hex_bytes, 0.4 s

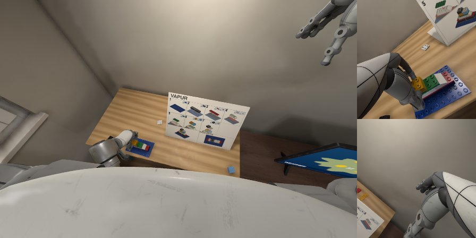R 360 190 328, 1 100 -1, 10 1 100, 104, tips 9 -10 133, 25 112 135, 7 113 135, -11 113 131. L -263 694 219, -1 100 -1, -26 -1 -96, 14, tips 16 -30 122, 18 -71 123, 7 -49 68, -11 -47 60. Base. Head 6 60. Camera 765, 0 88 48, 100 0 0

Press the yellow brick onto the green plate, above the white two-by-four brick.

8008008008008008000008008008008008008008008008008008008007FF80482E800800800FFF800800800800800800800800800800800800800800800800800
